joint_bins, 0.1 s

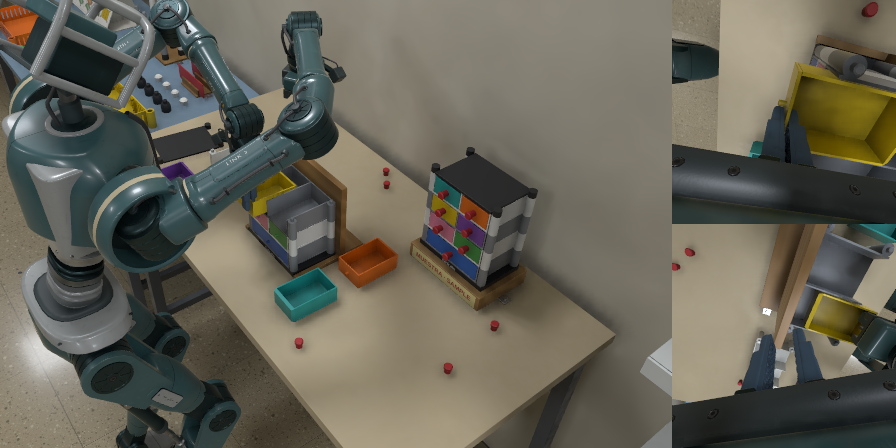R joints 115 17 -97 77 -66 96 -61, 490 -51 298, 0 1 -100, -86 -51 0, 20. L joints 114 0 -108 103 -66 69 3, 323 -71 151, -4 0 -100, 100 -1 -4, 2. Torso joints 403. Base. Camera -220 -1079 1088, 46 59 -66, 80 -60 2

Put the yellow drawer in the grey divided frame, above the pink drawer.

128 128 128 128 128 128 128 47 126 128 126 124 126 128 125 1 128 128 128 128
